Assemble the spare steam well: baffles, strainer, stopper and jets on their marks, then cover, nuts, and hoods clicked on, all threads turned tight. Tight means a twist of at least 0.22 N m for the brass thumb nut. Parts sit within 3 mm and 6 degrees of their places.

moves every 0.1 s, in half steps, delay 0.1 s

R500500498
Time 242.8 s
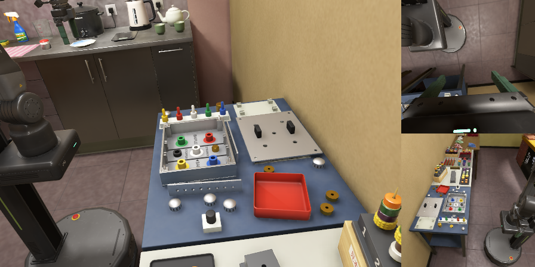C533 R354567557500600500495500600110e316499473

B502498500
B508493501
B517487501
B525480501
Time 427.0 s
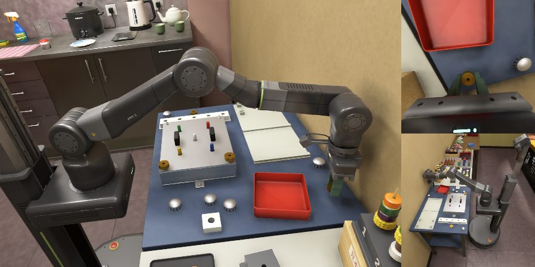C533 R577642390500600500517500599030e491563417

R460432553500478500500
R447460571500470500500
R438484580500466500500
R436496584500464500500
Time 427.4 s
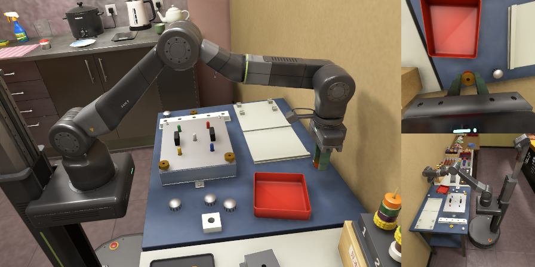C533 R568631402500600500499500600030e483547423

R436496584500464500500
R438498584500464500500
R438498582500464500500
R438498582500464502500
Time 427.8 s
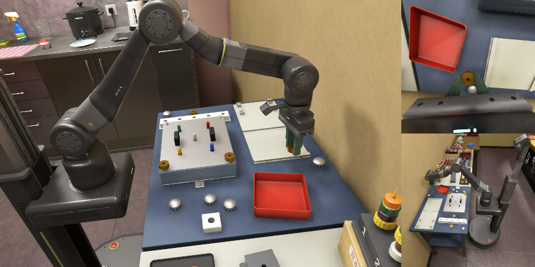C533 R554631420501600500472501596030e473533432

R436498582500464502500
R436498582502464500500
R436498582502464500500
R438498582500464500500
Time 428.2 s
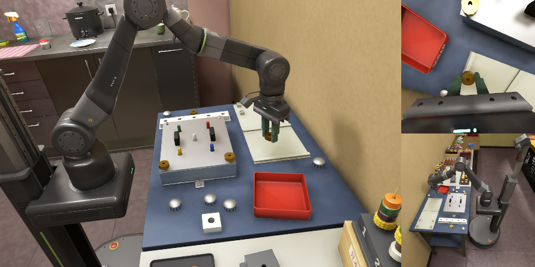C533 R543631435500600500450500587030e463525440

R438498582500466500500
R438498582500466500500
R438498582502464500500
R438498582502464500500
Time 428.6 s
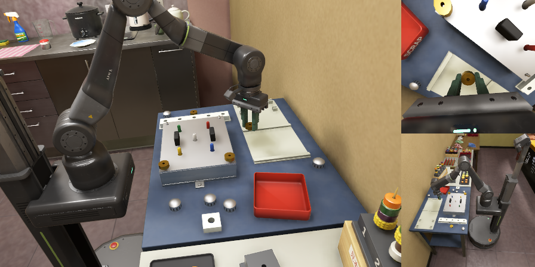C533 R528631455501600499427501568030e453519448

R436496580500464502500
R436498580500464502500
R438498580500464500500
R443498575502468500500
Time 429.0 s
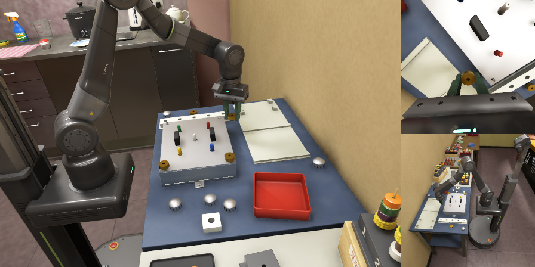C533 R515631473500600499411500546030e445515455

R448498565502472500500
R463498547502478500500
R476498529500486500500
R488500512
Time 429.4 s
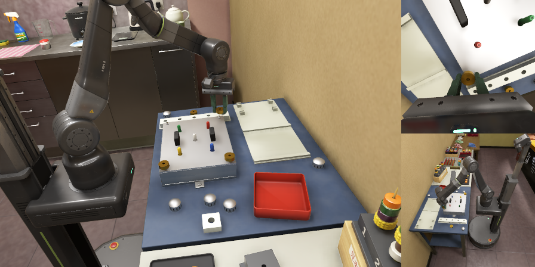C533 R505631486500600500404500528030e438513460

hold
hold
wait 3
R499498496
hold
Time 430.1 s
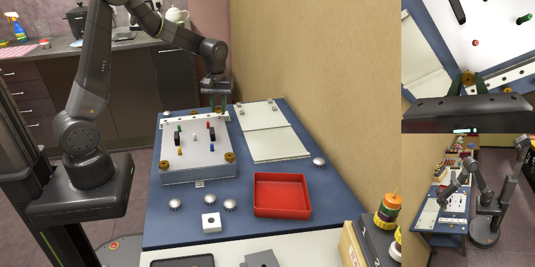C533 R504631487500600500404500527030e438513461

hold
hold
R498510498
R496522497
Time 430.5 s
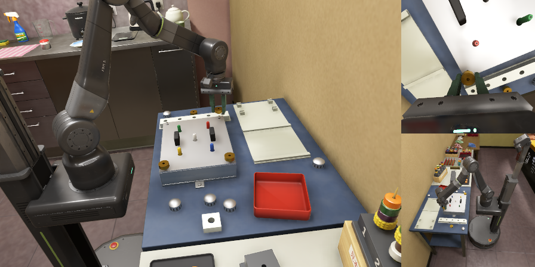C533 R505631486500600500404500527030e438513461

R498526498
R498522498
hold
R498504498
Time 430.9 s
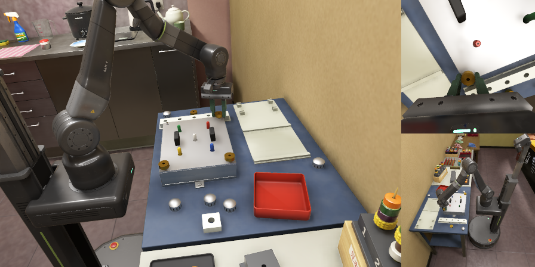C533 R504636486500600500404500527030e440515462

hold
hold
R498504498500544500500
R498504498500590500500
R498504498500608500500
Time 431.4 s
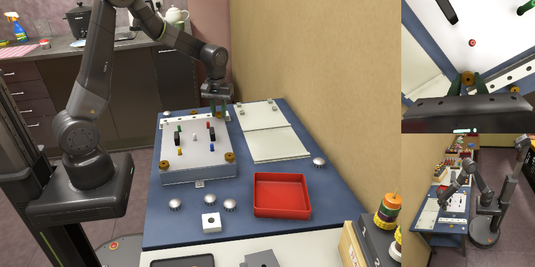C533 R504636486500600500412500547030e440515462

R498504498500608500500
R498504498500610500500
R498504498500610500500
R498504498500610500500
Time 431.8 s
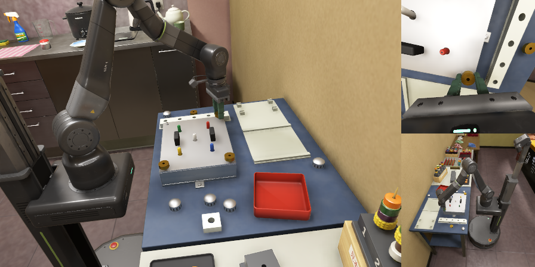C533 R504636486500600500473500596030e440515462

R498504498500610500500
R498504498500610500500
R498504498500610500500
R498504498500610500500
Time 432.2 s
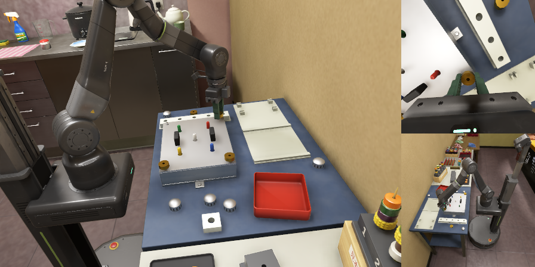C533 R504636486500600500550500586030e440515462

R498504498500610500500
R498504498500610500500
R498504498500610500500
R498504498500610500500
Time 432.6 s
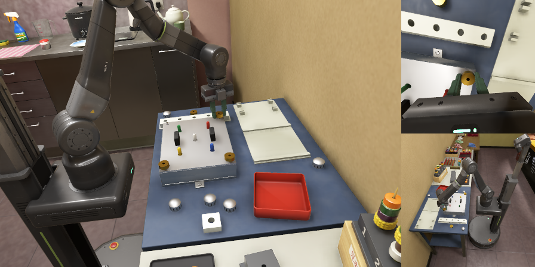C533 R504636486500600500597500523030e440515462

R498504498500610500500
R498504498500610500500
R498504498500604500511
R498504498500568500500
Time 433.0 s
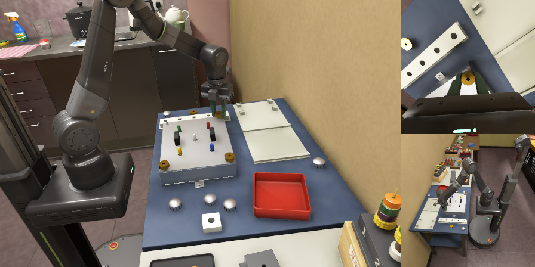C533 R504636486500600500584500446030e440515462

R498504498500528500500
hold
hold
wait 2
R498498498500454500500
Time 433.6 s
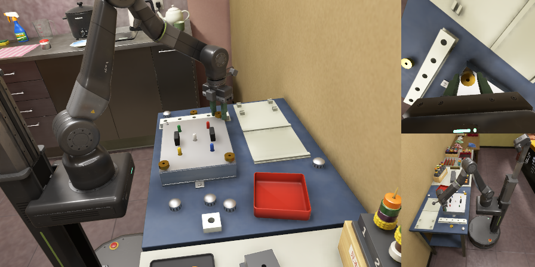C533 R504637486500600500571500430041e441515462

R498498498500408500500
R498498498500390500500
R498498500500388500500
R498498500500388500500
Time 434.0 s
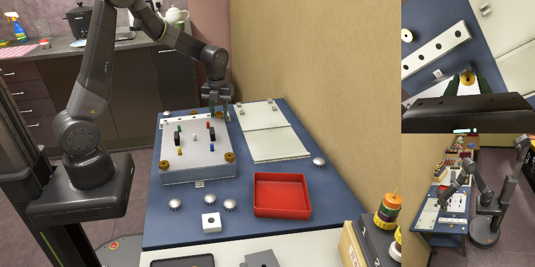C533 R505637486500600500597500476041e441515462

R498498498500388500500
R498498498500388500500
R498498498500388500500
R496498499500388500500
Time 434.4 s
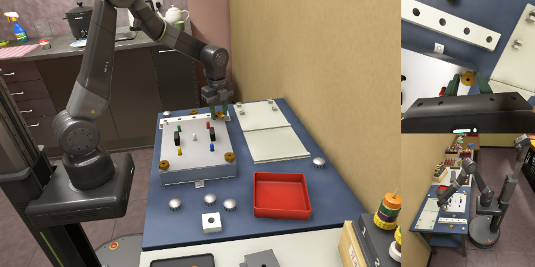C533 R505636486500600500583500556041e441515462

R496498497500386500500
R498498498500386500500
R500498498500388500500
R498500500500388500500
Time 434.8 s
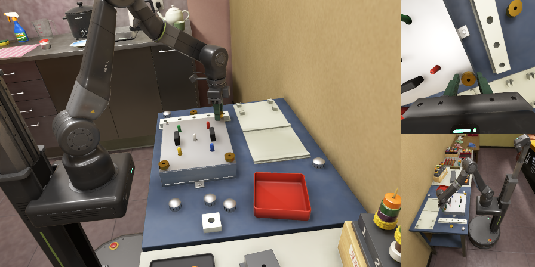C533 R504636486500600500514500599041e440515462

R498500500500388500500
R498498498500388500500
R498498498500388500500
R498498498500388500500
